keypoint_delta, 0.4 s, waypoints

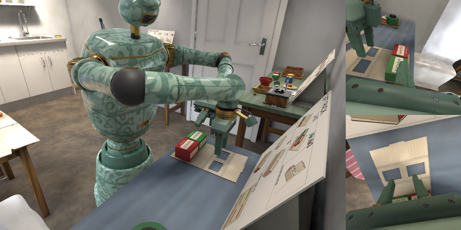R 169 402 578, 0 100 0, -54 0 -84, 43. L 104 375 699, -49 38 -78, -85 -1 53, 0. Base. Camera 456, 1 44 90, 100 -2 0

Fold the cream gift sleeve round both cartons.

R500532500497500496501500503 L496517494500500500500500501 B500500500
